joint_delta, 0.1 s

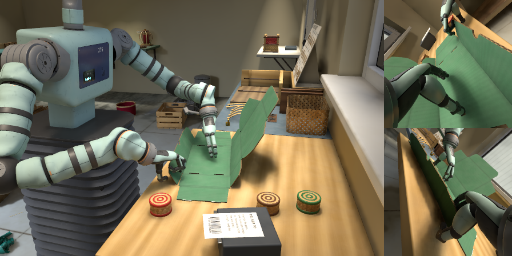R joints 10 44 -25 121 54 -54 16, 423 -157 817, 21 19 -96, 73 63 28, 23, tips 13 15 91, 14 63 92, 5 37 61. L joints 46 32 -44 96 75 -72 3, 493 41 825, 10 2 -100, -36 93 -2, 77, tips 10 6 104, 17 -82 106, 4 -86 105. Torso joints 246. Base. Camera 702 -930 1279, -26 90 -35, 96 26 -2

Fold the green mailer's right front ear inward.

R501498499496498501499499t500500500i500500500m500500502 L477506503527476491591502t502501500i501497499m500500500 B500500500
